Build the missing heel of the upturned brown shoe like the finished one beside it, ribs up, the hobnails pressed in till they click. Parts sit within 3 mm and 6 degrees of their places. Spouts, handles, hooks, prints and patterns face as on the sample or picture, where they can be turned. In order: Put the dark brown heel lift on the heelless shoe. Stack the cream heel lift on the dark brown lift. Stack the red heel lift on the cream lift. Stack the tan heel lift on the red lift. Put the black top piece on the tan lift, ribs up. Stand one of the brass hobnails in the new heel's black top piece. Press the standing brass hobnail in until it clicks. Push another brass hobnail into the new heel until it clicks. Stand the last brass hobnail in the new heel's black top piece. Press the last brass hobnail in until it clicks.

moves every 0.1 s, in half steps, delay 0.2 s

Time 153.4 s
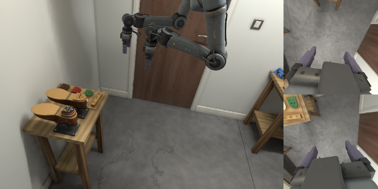C541 R488679575500600500519500598094e576625595 L524662504500600500519500598094e605621466

hold
B501501503
B502504513
B504508525
B505512538
B507515549
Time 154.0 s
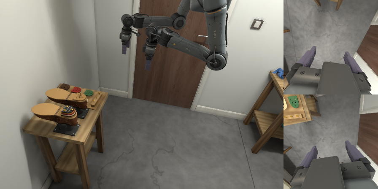C541 R484679568500600500514500599094e573625593 L525662498500600500513500599094e607621464

B508518558
B509520565
B510522570
B511523574
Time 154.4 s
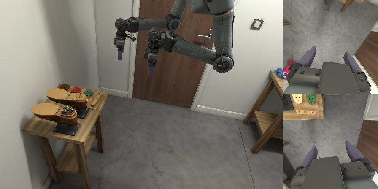C541 R476679539500600500495500600094e559625581 L528662478500600500495500600094e615621460

B511523575
B510523575
B509523572
B509521566
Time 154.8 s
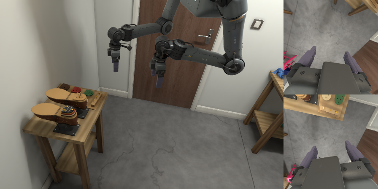C541 R472679506500600500475500597094e544625562 L536662458500600500475500597094e626621457

B508518558
B507515549
B506512540
B504508528
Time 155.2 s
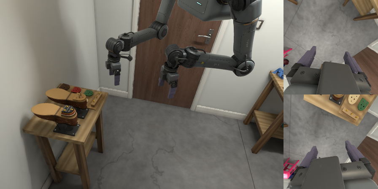C541 R476679477500600500458500591094e536625544 L547662440500600500458500591094e635621456

B502504515
B502502507
B504501510
B507502521
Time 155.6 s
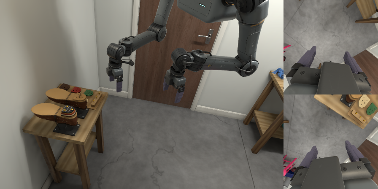C541 R478679468500600500453500588094e534625538 L551662435500600500453500588094e638621456

B511504535
B515506547
B519507556
B521508564
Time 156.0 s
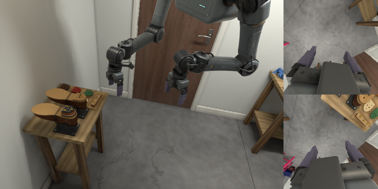C541 R479679454500600500444500583094e528625530 L555662429500600500444500583094e640621458

B523509570
B524510574
B525510575
B524510575
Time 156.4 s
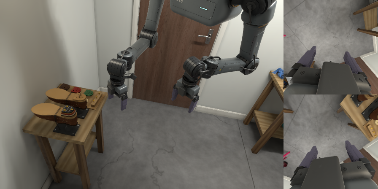C541 R486679424500600500428500570094e518625509 L566662416500600500428500570094e642621462

B523509572
B522509567
B520508561
B517507552
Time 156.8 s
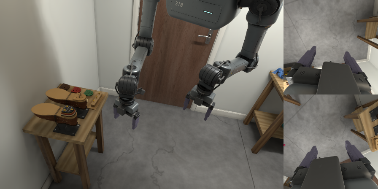C541 R500679395500600500415500552094e513625485 L580662404500600500415500552094e644621466

B513505542
B509503530
B506502518
hold
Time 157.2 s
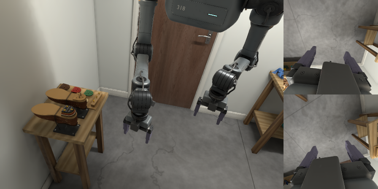C541 R512679379500600500408500540094e512625470 L590662399500600500408500540094e645621470

hold
hold
hold
hold
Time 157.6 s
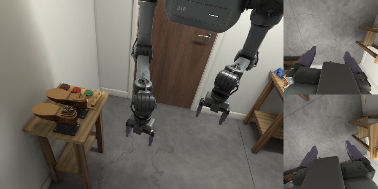C541 R512679379500600500408500540094e512625469 L590662399500600500408500540094e645621470

hold
R496500500
R488502499497500503500
R479502496496500506500
R470502496494500507500
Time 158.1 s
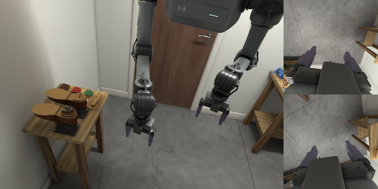C541 R512679378500600500408500540094e512625469 L590662399500600500408500540094e645621469

R459502492491502509500
R448502493490502511500
R442500493489500514500
R437498491487498515500
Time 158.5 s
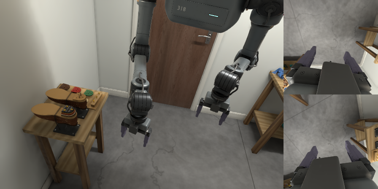C541 R504679377493600494409496540094e506625471 L590662399500600500408500540094e645621469

R428496491483498516500
R422492492481498517500e438494524
R420490492481496517500e434490523
R417484491481494517500e430486525
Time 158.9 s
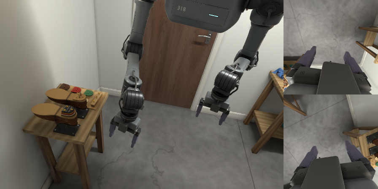C541 R489679375482597483409490540094e494624476 L590662399500600500408500540094e645621470

R416482494481492517500e427482528
R416478498481492517500e424476532
R418476502481490515500e423470535
R419472506482486515500e421462538
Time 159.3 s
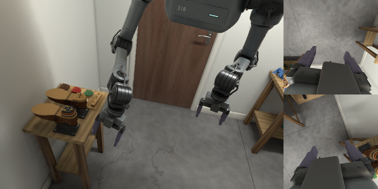C541 R471675374470590469409483538094e478620482 L590662399500600500408500540094e645621470

R424470510484486514500e421456538
R427468513485484511500e421450540
R433470522489482509500e424444541
R436470529493482508500e427436542
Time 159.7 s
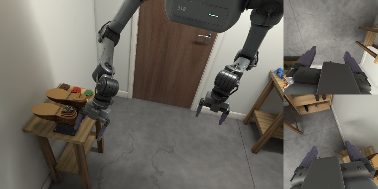C541 R452668376464581453408477530094e461611490 L590662399500600500408500540094e645621470

R442472537494482505500e429428543
R447472544496482502500e435422545
R451474553502480499500e441418544
R455476560506482499500e446412542
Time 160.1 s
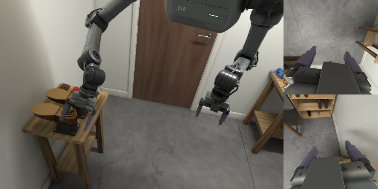C541 R440663383467577445406474520094e446595500 L590662399500600500408500540094e645621470

R457476570507484497500e455408540
R462476576511486495500e462404541
R464478584515490493500e469404538
R466478590516492493500e475402538
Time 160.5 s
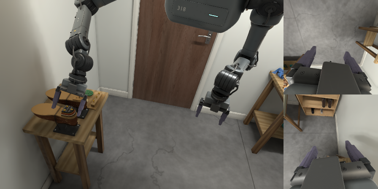C541 R431657397476580445403475506094e435575510 L590662399500600500408500540094e645621470

R468476595518494492500e483402536
R472472598519498489500
R475470601521500488500
R478470602522502490500
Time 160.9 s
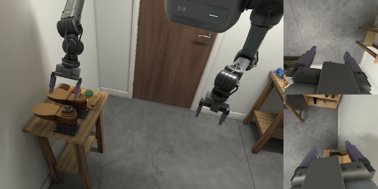C541 R423651421484588456402481498094e432553518 L590662399500600500408500540094e645621470

R480466601522504490500
R484464600522508490500e514420527
R489464597522510490500e518430525
R493464591520510491500e521432521
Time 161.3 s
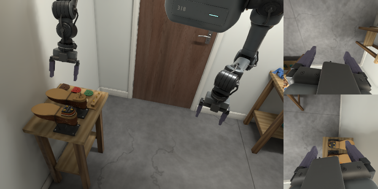C541 R420644440490595469401488498094e433533523 L590662399500600500408500540094e645621470

R495464586520510491500e521432512
R496462579518512492500e522438510
R499464571516512493500e522446510
R501468565515512493500e522454510
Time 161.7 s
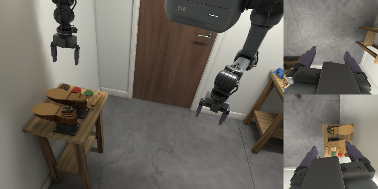C541 R418636460494599485400495505094e438518527 L590662399500600500408500540094e645621470

R501470556513510494500
R504474547511510495500
R504478538509508496500
R502482530507506497500
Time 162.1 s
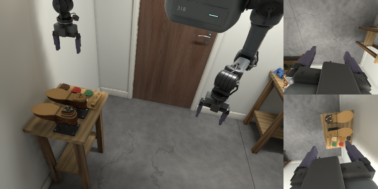C541 R419629474498600495401499514094e443509529 L590662399500600500408500540094e645621469

R502486523504506498500
R502492514502504499500
hold
hold
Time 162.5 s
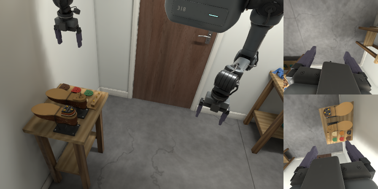C541 R419625480500600499402500519094e446506530 L590662399500600500408500540094e645621469

hold
R500504500 L500502500
R500510500e498508496 L500508500e500508500
R500516500e499516498 L500518500e500518500
R500524500e500526500 L500526500e500528500
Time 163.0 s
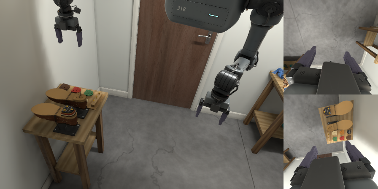C541 R419626480500600500402500519094e445506530 L590663399500600500408500540094e645622469

R500532500e500532500 L500532500e500534500
R500540500e499540498 L500538500e500538500
R500546500e497544499 L500546500e501540502
R500550500e495546498 L500550500e501540502
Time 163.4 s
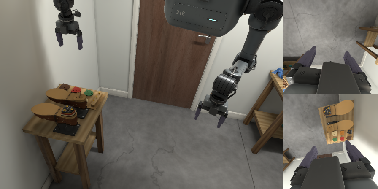C541 R419632480500600500402500519094e445513530 L590669399500600500408500540094e645629469

R500546500e497544497 L500546500e501540502
R500540500e500540500 L500540500e500540500
R500538500e500540500 L500538500e500540500
R500538500e500540500 L500540500e500540500
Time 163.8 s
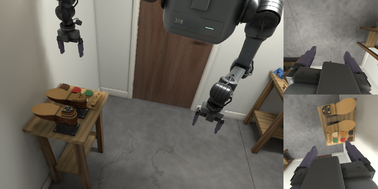C541 R419644480500600500402500519094e445523529 L590681399500600500408500539094e645638470

R500540500e500542500 L500542500e500540500
R500538500e500540500 L500538500e500540500
R500538500e500538500 L500536500e500540500
R500540500e499540498 L500540500e500540500
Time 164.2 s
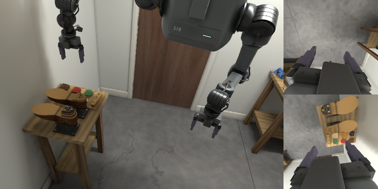C541 R419651480500600500402500519094e445532529 L590689399500600500408500540094e645647470

R500540500e499540498 L500540500e500540500
R500538500e500540500 L500538500e500540500
R500540500e500540500 L500540500e500540500
R501540502e499540498 L500542500e500540500
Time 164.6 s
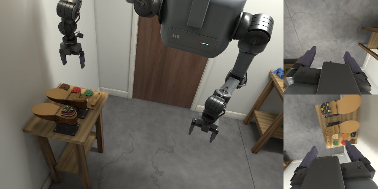C541 R419661480500600500402500519094e445541529 L590698399500600500408500540094e645655470

R503540501e500540500 L500540500e500540500
R500538500e500540500 L500536500e500540500
R500540500e499542498 L500540500e500540500
R500540500e499540498 L500540500e500540500
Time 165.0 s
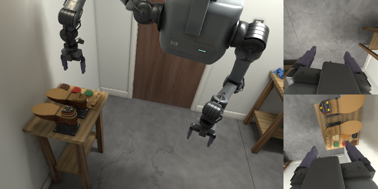C541 R419669480500600500402500519094e445550529 L590706399500600500408500540094e645664470

R500538500e500540500 L500538500e500540500
R500538500e500540500 L500538500e500540500
R500540500e499540498 L500540500e500540500
R500540500e499542498 L500542500e500540500
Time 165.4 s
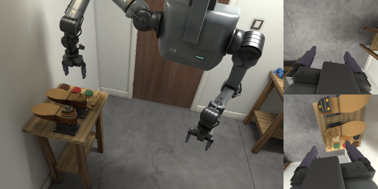C541 R419679480500600500402500519094e445558529 L590716399500600500408500540094e645673470

R500540500e500542500 L500540500e500540500
R500538500e500540500 L500538500e500540500
R500538500e499540498 L500538500e500540500
R500540500e499540498 L500540500e500540500
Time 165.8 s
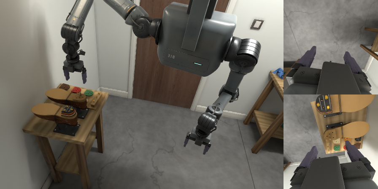C541 R419686480500600500402500519094e445567529 L590724399500600500408500540094e645682470

R500540500e499540498 L500540500e500540500
R500540500e499540498 L500540500e500540500
R500538500e500540500 L500538500e500540500
R500532500e503536501 L500532500e499540498
